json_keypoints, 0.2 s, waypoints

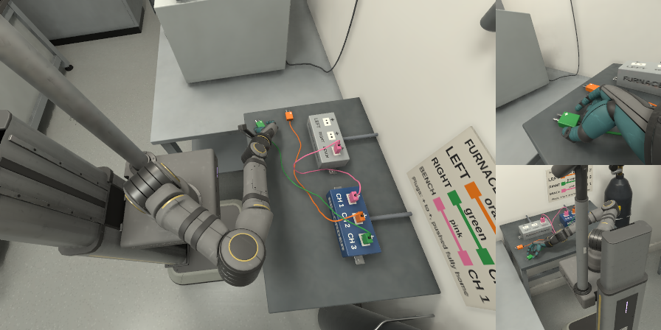R 353 288 17, -27 72 -64, 94 35 0, 23, tips 13 14 104, 13 63 105, 6 36 62. Base. Camera 305 -212 732, -3 43 -90, 99 -10 -8
{"arm": {"points": [385.3, 201.6, 93.5, 332.9, 280.3, 16.5, 373.1, 295.5, 16.6], "thumb": [12.7, 14.3, 104.4], "index": [12.6, 63.3, 105.4], "middle": [5.7, 36.3, 61.9]}, "base": [0.0, 0.0, 0.000]}

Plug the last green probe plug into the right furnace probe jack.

{"arm": {"points": [384.0, 203.7, 88.2, 334.2, 283.3, 11.3, 368.9, 296.4, 11.3], "thumb": [12.6, 18.3, 104.4], "index": [12.6, 58.3, 105.4], "middle": [5.7, 36.4, 61.5]}}
